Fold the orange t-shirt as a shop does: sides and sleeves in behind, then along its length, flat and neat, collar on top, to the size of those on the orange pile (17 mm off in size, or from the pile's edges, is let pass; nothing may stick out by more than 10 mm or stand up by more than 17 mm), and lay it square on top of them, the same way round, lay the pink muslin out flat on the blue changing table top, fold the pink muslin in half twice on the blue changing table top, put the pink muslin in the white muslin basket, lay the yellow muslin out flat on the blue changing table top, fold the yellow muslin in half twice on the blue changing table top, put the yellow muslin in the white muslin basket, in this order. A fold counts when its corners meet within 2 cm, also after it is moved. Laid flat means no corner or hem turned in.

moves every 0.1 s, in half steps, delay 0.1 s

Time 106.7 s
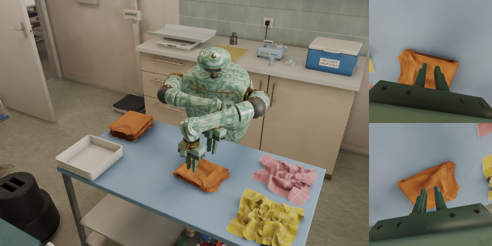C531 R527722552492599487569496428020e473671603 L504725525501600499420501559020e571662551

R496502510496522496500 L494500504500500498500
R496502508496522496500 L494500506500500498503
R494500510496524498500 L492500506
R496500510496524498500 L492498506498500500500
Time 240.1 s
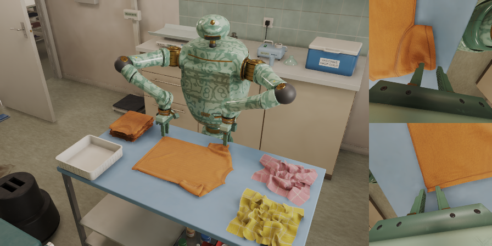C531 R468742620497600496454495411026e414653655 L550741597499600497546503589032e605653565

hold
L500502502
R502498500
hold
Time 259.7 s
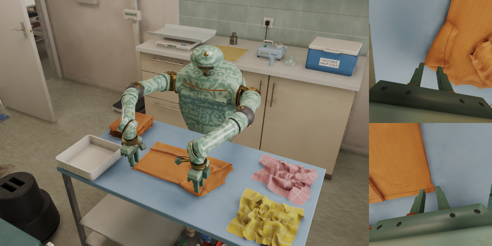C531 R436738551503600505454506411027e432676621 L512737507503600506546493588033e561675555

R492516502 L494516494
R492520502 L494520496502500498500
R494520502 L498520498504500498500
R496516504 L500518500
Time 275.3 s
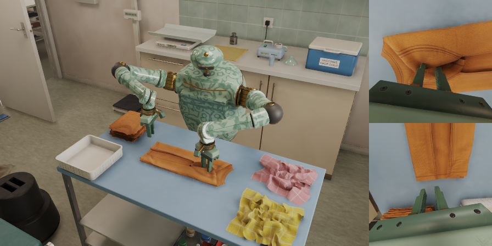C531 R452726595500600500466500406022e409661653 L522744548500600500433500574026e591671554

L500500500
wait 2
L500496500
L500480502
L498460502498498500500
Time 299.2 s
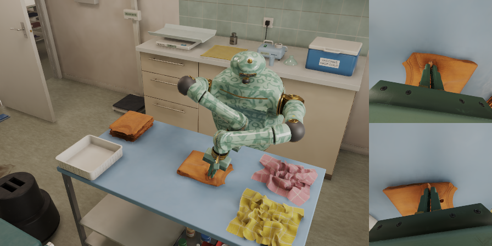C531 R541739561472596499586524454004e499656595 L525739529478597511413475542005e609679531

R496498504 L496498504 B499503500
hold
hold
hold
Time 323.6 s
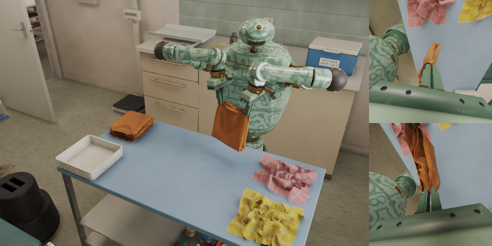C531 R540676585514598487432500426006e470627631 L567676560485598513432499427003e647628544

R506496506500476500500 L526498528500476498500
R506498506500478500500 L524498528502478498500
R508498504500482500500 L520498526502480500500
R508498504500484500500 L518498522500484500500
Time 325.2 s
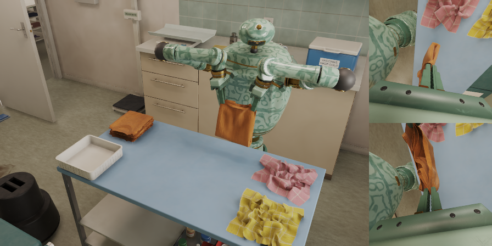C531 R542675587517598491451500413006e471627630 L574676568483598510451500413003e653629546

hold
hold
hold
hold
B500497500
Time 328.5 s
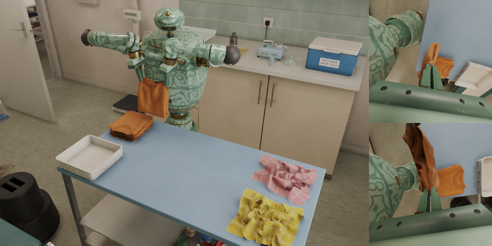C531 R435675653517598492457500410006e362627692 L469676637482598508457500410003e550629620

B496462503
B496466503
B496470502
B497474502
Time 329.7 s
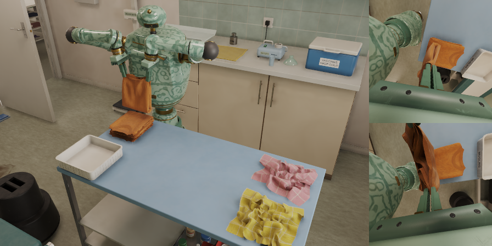C531 R413675667517598492458500409006e339627704 L446675651482598508458500409003e527629635

hold
hold
hold
hold
hold
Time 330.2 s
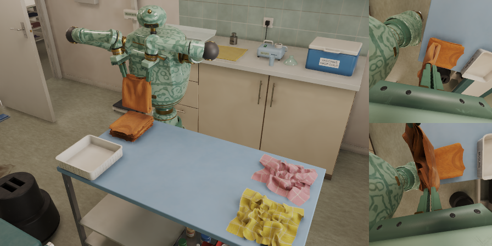C531 R413675667517598492458500409006e339627704 L446676651482598508458500409003e527629635

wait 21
R502502504504500498500 L502502504504500498500
R506508506508500496500 L504506508508502494500
R508510510512498494500 L508510510512504492500
R508512510514496492500 L508512510514504492500
R510512512516496492500 L510512512516502492500
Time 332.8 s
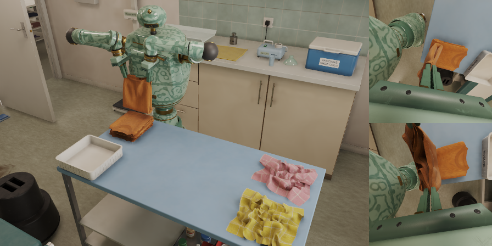C531 R414677668520598497459506409006e339629703 L447677652485598513457506410003e526630634

R510514512516496492500 L510512512516502492500
R510514512516496492500 L510512512516504492500
R508512512514496492500 L508512512516504494500
R508510510514496494500 L508512510514502494500
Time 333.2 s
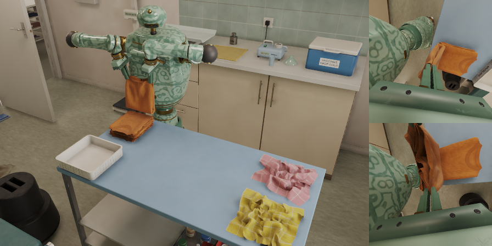C531 R416680670526596511462520410006e339634700 L449680655492596526455520413003e525633633

R506508508510498496500 L506508508510502494500
R504504506506498498500 L504504506
L502500502502500500500
hold
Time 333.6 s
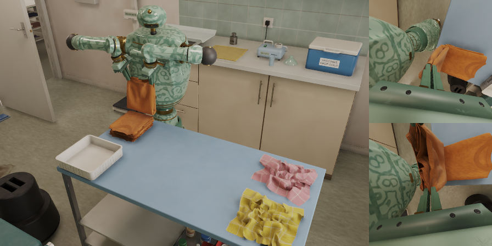C531 R417682671528594517464527410006e339635699 L450682656495595532454527415003e525634632

hold
hold
hold
hold
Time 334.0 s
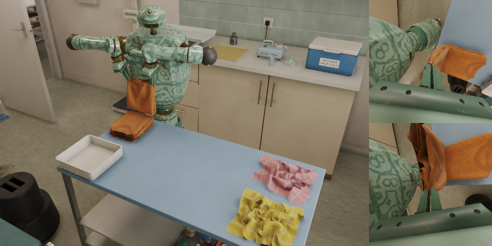C531 R417682671528594517464527410006e339635699 L450682656495594533455527415003e525634632

hold
L500500502
hold
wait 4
R502512506 L502510506
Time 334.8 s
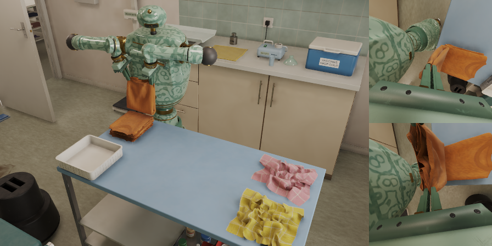C531 R417682671528594517464527410006e339635699 L450682656495594533455527415003e525634632

R504522510502502500500 L504522508
R504524508 L504524508
R502518504500502498500 L502518502500502500500
R498510494 L496510492
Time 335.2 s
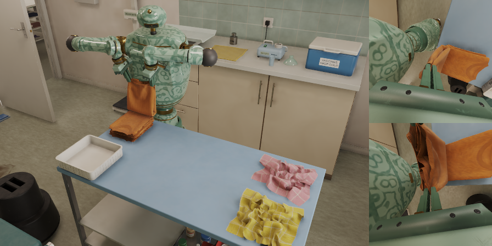C531 R417686673528594517463527411006e338638699 L451686657495594533455527415003e526637632

R490504482498500500500 L490502482
R484500468498502502500 L484500468498500500500
R480498460498502502500 L480500458
R478500458 L478500456
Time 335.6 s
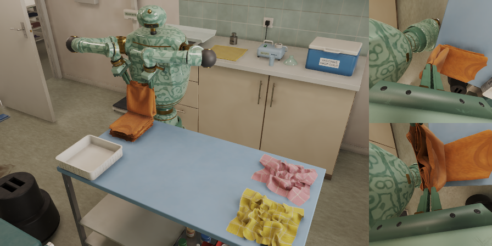C531 R415687669528595516463526411006e338638699 L449687653495595532454526415003e524637631

R480502460 L478502458
R480504460500502500500 L478504458500502500500
R480506460 L478506458
R478510460502500498500 L480508458502502500500
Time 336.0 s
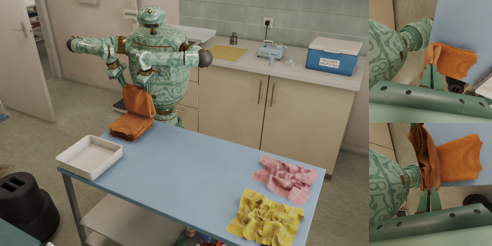C531 R411687660528595516462526411006e339638697 L444687644495595532453526416003e519636630

R478512458502500498500 L480512458
R480516458502500498500 L478516458502500498500
R480518460502500500500 L478518460502500498500
R480522462502500500500 L480522460502502498500
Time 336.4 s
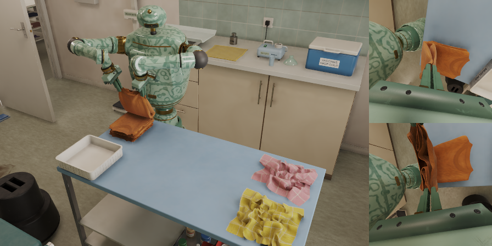C531 R407690651529594517462528412006e341640695 L440690634496594534452528417003e513637629

R482524462502500498500 L482524462502502500500
R482526464504500498500 L482526464504500500500
R484528466504500498500 L482526466504500498500
R484528468504502498500 L484530468504502498500
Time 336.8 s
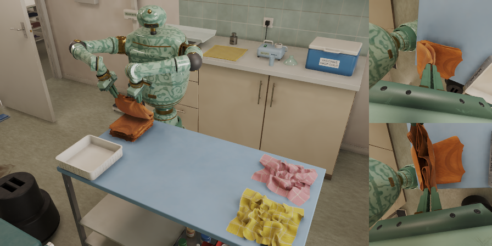C531 R402695643530593520463531413006e344643692 L436695626498593536452531418003e506640628

R484530472504500498500 L484532470502502498500
R486532474504500498500 L486532472502502498500
R488532476504500498500 L488532474504502498500
R490532478 L488530478504502498500
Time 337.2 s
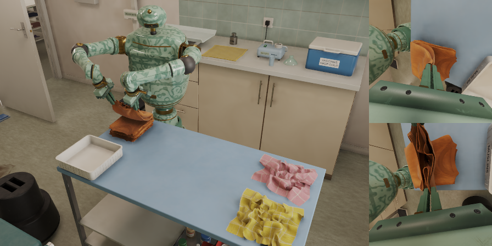C531 R399702636532592523463535414006e348647688 L432702619500592539451534420003e498644628

R492530482502500498500 L490530482504500498500
R492530484504500498500 L492530484502500498500
R492530486 L492530484502502498500
R494528488502500498500 L494528486502502498500
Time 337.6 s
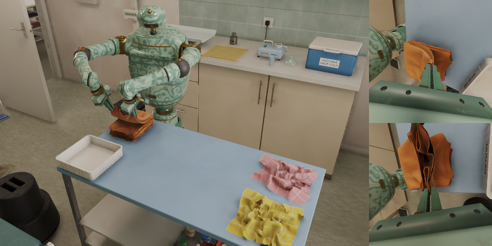C531 R397709632534591525463537415006e352651685 L430709615502591542451537421003e491648628

R494526490502500498500 L494526490502500498500
R496522492 L496522492502500500500
R496520494502500500500 L498518494502500500500
L498510498
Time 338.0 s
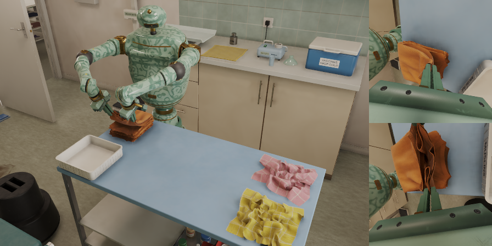C531 R396715629535590527464539415006e355655683 L429715612503590544451539422003e485652629

R500502500
hold
hold
hold
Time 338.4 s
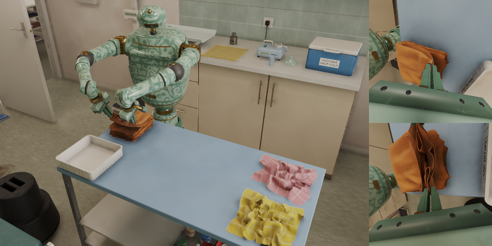C531 R395716628534590527464539416006e356655682 L428716612503590544451540422003e484653629

hold
hold
R502488506500498500500 L504490504
R504478510 L506480508
R506470512500498502500 L506472512498498500500
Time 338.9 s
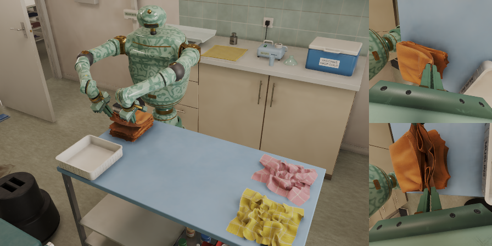C531 R396715629534590527465539415006e355655682 L429715612503590544451540422003e485653629

R508468514498498502500 L506468516
R510466518 L510466518498500502500
R510464520498500500500 L510464522496500502500
R512462522496500502500 L512462524496498502500
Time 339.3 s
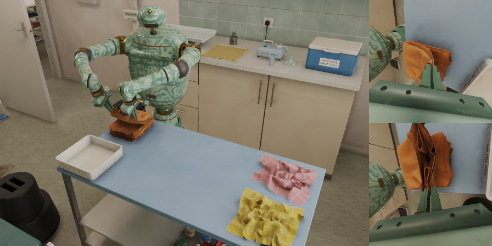C531 R397708632533591526465538414006e353651684 L430709615502591542451537421003e490649628

R512462524 L514462526
R514462528498500502500 L516462528498498502500
R514462530498500502500 L516462530
R516462534496500500500 L516462534496498502500
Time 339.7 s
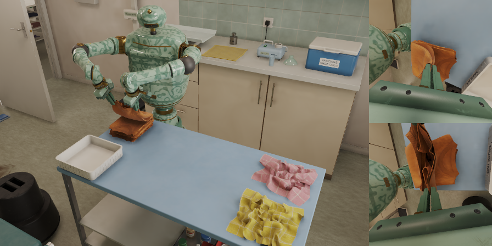C531 R400701637531592524464534413006e349646688 L433701620500592539452534419003e498644628

R518462536496500500500 L518462538
R520462540498500502500 L520462540498498500500
R520464542498498502500 L522464542498498500500
R522466544498498502500 L524466546496498502500
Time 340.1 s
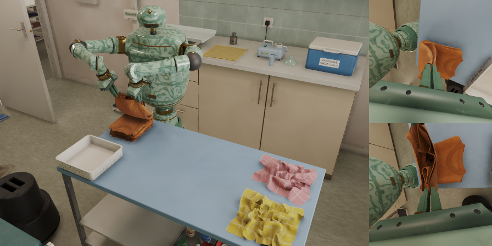C531 R404693645530593521463531412006e345642692 L437693628498593537453531418003e506639628

R522470546498500500500 L524470548
R522474546498500500500 L524476548498498500500
R522478546498498500500e492496508 L522478548e532484508
R524482548e492488512 L524480548500498500500
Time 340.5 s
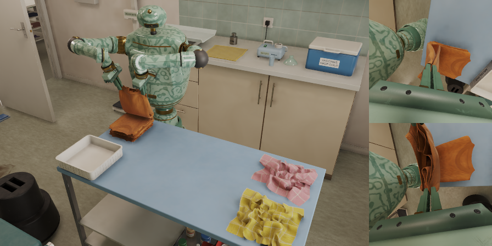C531 R408687654529594519464529411006e341639695 L442687638497594534453528416003e514637629

R524484548500500500500 L526484548
R524484548 L524486550500500500500
R522490548500498500500 L524490550500500500500
R520492544 L522492544
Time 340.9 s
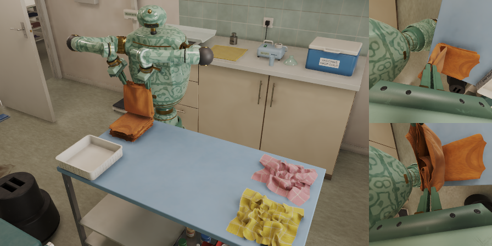C531 R413684664529594518464528411006e340636698 L447684648496594533454528416003e520634631

R522496542500500500500 L522494542500500500500
R522502542 L520502542
R520508540 L520508540
R514514532 L516514530
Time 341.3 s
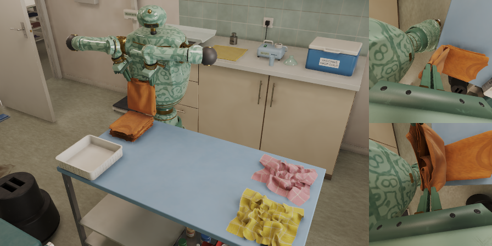C531 R418684673528594517464527411006e339636699 L451684657496594533454527416003e525634632

R510518522 L510518520
R506522512 L506524510
R502522506 L502524504
R502514502 L502514502
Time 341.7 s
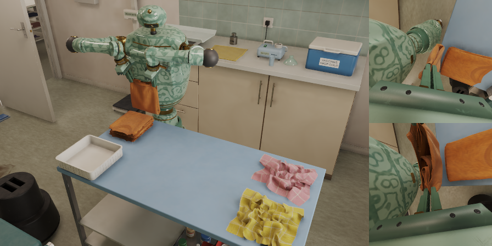C531 R419688677529594518464528411006e338639699 L453688661496594533454528416003e527637632

L500504502
R500500502
hold
hold
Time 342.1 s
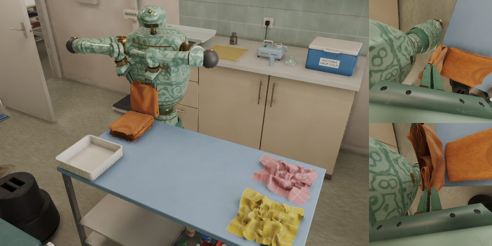C531 R420689677529594518464528411006e338640698 L453690661496594533454528416003e527638632

hold
hold
hold
hold
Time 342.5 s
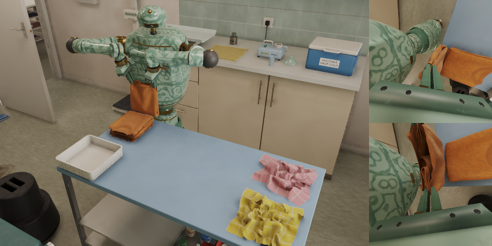C531 R420689677529594518464528411006e338640698 L453690661496594533454528416003e527638632

hold
hold
hold
hold
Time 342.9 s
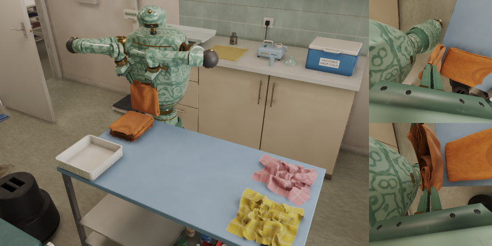C531 R419689677529594518464528411006e338640699 L453690661496594533454528416003e527638632

R496502490 L496500492498498500500
R490504480498500502500 L492500482
R486504474 L488500476500498502500
R486502472 L486502474
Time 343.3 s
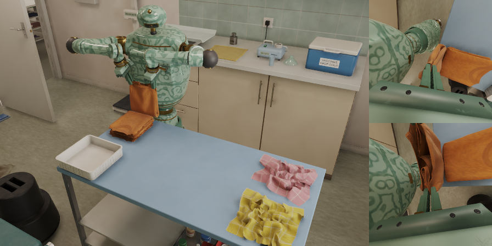C531 R418690675528594517464527411006e338640698 L452690659495594532454527415003e526638632

R484502468 L484504470
R482504466500498500500 L482504466
R480504462 L480504462
R480504460500500498500 L480504458
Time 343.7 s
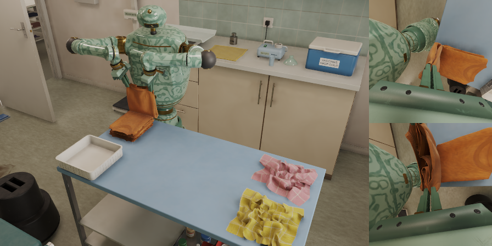C531 R414691667528594518464527411006e338640698 L448691652495594533455527415003e524638631

R480504458 L478504456500500498500
R478506456502500500500 L478506456502500498500
R478510456502500500500 L478510456
R478514456502500498500 L478514456502502500500
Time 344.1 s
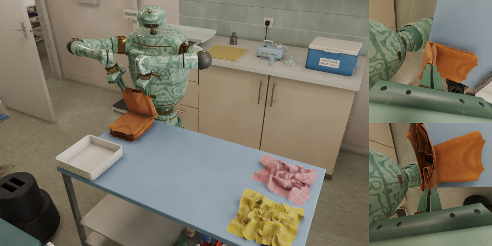C531 R410692658529594519464529411006e340641697 L444692642496594534455529416003e519638630

R478520458502500498500 L478520458502502498500
R478526458504500498500 L478524458504500498500
R480528462 L480528460504500498500
R484530464504500498500 L482530462504502498500
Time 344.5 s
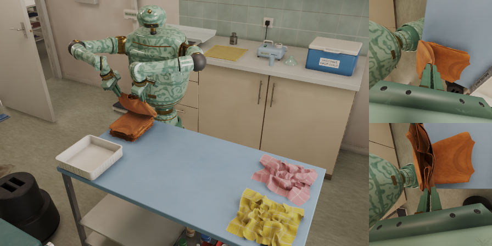C531 R405698648530593522465532412006e343644693 L439698632498593537454532417003e510641628

R484532466504500498500 L482532464
R484534468504500498500 L484534466504502498500
R486534472504500498500 L486534472504502498500
R488534476504500498500 L488534476504502498500
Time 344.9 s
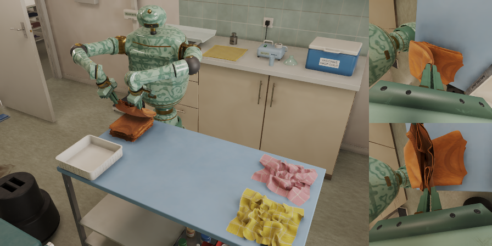C531 R402705641532591525466536413006e346648689 L435705624500591540453536419003e503645627

R490534480506500498500 L490534480504502498500
R492532484506500498500 L490532482506500498500
R492530486504500498500 L492530486506500498500
R494530488504498498500 L494528488504502498500
